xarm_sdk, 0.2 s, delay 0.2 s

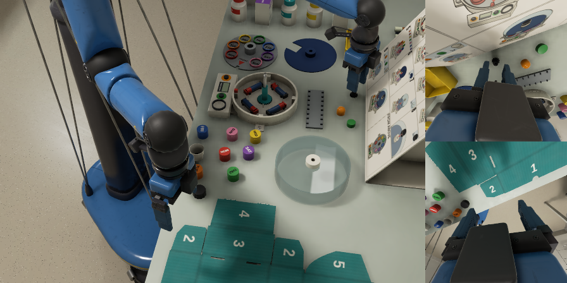R 411 -442 144, 0 0 -100, 0 -100 0, 94. L 613 159 50, 0 0 -100, -25 -97 0, 31. Base. Camera 830 -1006 1113, -33 58 -75, 89 45 -5
right.set_servo_cartesian([411.4, -441.7, 144.1, -180.0, 0.0, 0.0])
right.set_gripper_position(850)
left.set_servo_cartesian([613.2, 159.2, 50.4, 179.9, -0.1, -14.6])
left.set_gripper_position(282)
base.move(0.0, 0.0, 0.0)

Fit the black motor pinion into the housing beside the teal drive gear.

right.set_servo_cartesian([411.5, -441.8, 144.0, -180.0, 0.0, 0.0])
left.set_servo_cartesian([615.1, 159.5, 25.4, 179.9, -0.2, -14.7])
base.move(-0.1, 0.0, 0.0)
